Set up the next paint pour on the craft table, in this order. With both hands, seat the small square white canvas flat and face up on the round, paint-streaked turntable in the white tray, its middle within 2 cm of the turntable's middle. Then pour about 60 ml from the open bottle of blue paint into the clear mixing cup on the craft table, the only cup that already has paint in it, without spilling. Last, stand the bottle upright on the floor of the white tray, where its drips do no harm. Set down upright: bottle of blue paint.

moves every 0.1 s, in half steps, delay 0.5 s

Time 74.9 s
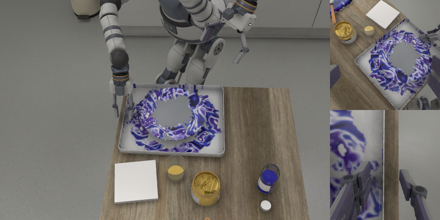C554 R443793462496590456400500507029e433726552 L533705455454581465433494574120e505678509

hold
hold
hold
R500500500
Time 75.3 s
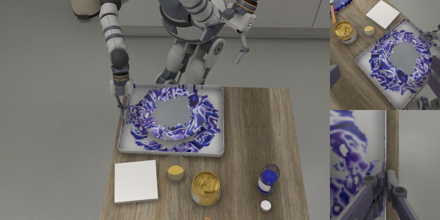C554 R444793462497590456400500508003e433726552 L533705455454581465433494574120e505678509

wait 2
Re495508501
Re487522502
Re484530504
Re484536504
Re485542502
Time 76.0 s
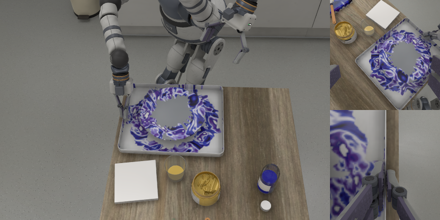C554 R444793463497590456400500508003e433726552 L533705455454581465433494574120e505678509

R507500504e486534503
R522500511e487516506
R538500518e489498507
R553500525e492490505
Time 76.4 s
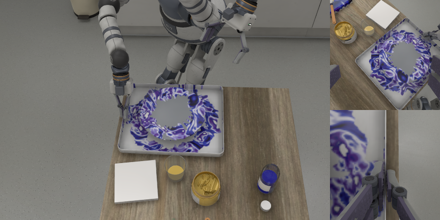C554 R444793463496590457400500508003e431731553 L533704455454581465433494574120e505678509

R559500529
R559500529
R557500530
R557500530
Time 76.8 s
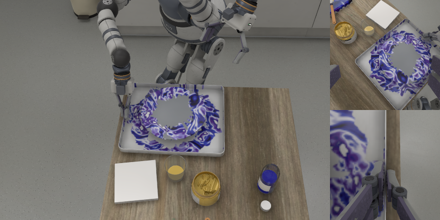C554 R446793464496590456400500509003e428735554 L533705455454581465433494574120e505678509

R557500530e505492499
R557500530
R558502531
R558502531
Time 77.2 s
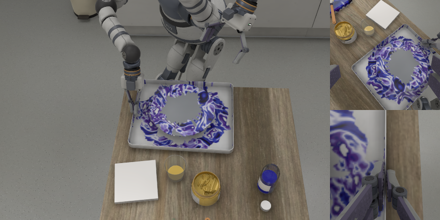C554 R455793469496590456400500510003e428733554 L533705455454581465433494574120e505678509

R555502529
R552502527e510502495
R539502521503494499538e506512494
R523502512
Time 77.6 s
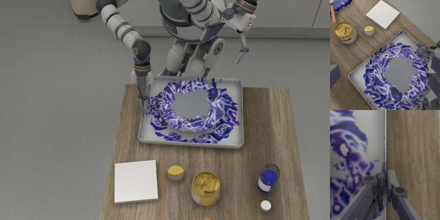C554 R465792474496590456400500510003e428730554 L533705455454581465433494574120e505678509

R511502505502494501500
hold
hold
hold
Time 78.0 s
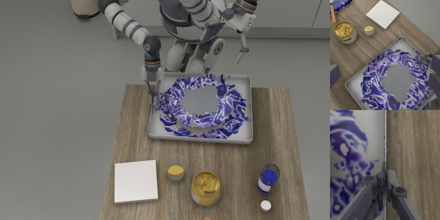C554 R474792479496590456401500510003e431728553 L533705455454581465433494574120e505678509

hold
hold
R497490501
R497470501
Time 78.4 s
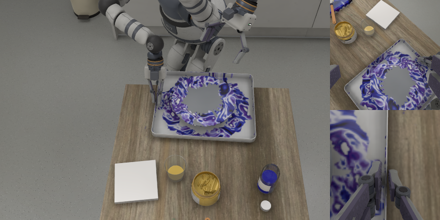C554 R476793480497590456400500508020e431730553 L533705455454581465433494574120e505678509

R489448498498502496516
R472434492492506490500e469480521
R450436486485510482500
R434452481481514477500
R426468479481514474500
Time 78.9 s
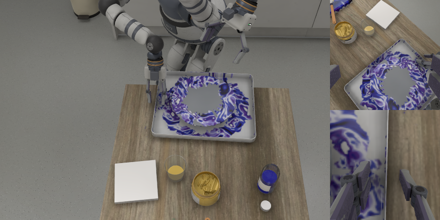C554 R476792480497590456400500507044e431728553 L533705455454581465433494574120e505678509

R424476479479516473500
R424478479479516473500e438532549
R424478479479516473500
R424476479479514473500
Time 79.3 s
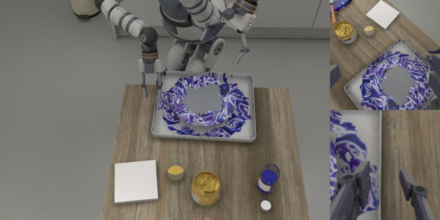C554 R470780478502587451401509512057e423726558 L533705455454581465433494574120e505678509

R424474479478514475500
R425478480478516475500
R429478482478516475500e470534538
R439482484483512478500e478534529
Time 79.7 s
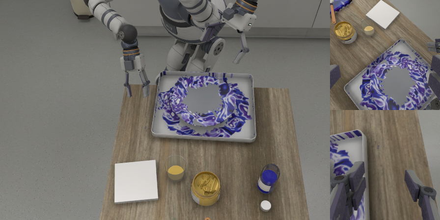C554 R455775474511578439406528519060e411731567 L533705455454581465433494574120e505678509

R452484487487510483500
R470492491490506489500
R484492495
hold
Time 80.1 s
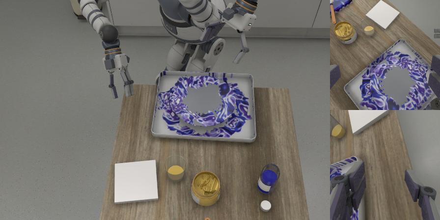C554 R443771471517568429414545522060e405734573 L533704455454581465433494574120e505678509

hold
R500502500
hold
L499502497
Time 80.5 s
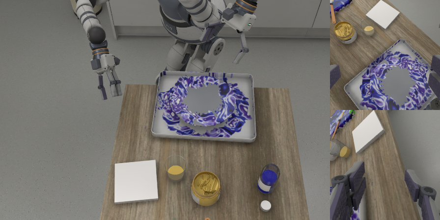C554 R433768468519559421422557523060e402739577 L533705455454581465433494574120e505678509

L499508490499502497500
L497516477499504495500
L494526464498506492500e500504488
L491536450499510490500e502504485
L487546436497512486500e501508479
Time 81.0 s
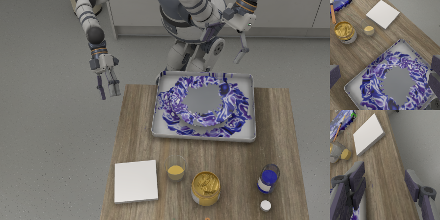C554 R432768468519558421422558523060e401740578 L533705455454581465433494574120e505678509

L480558425496516484500e498512473
L470568414494518482500e497516470
L460578405492520483500e496520467
L448588398486522484500e495524466
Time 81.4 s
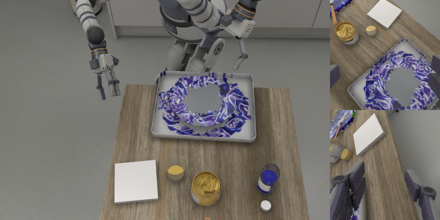C554 R432767468519558421422558523060e401740578 L532709448456583466436498576120e505679507

L435596395483524485500e496526465
L419602394481524489500e497528463
L401608397478524494500e496532460
L383610403476524497500e496534460
